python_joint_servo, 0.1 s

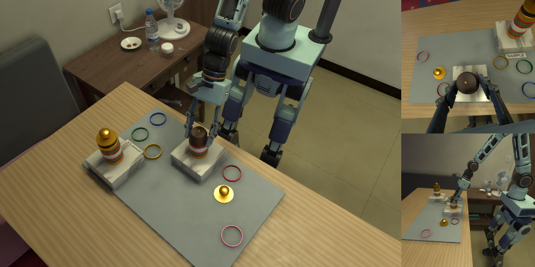R joints 14 20 12 124 -6 12 -2, 534 -20 132, 42 2 -91, 6 -100 0, 58. Torso joints 426. Base. Camera 1002 274 830, -53 -33 -78, -53 85 0
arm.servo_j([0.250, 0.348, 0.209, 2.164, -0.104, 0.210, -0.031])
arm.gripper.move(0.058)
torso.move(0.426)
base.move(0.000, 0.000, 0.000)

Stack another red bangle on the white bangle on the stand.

arm.servo_j([0.248, 0.349, 0.207, 2.165, -0.104, 0.209, -0.030])
arm.gripper.move(0.054)
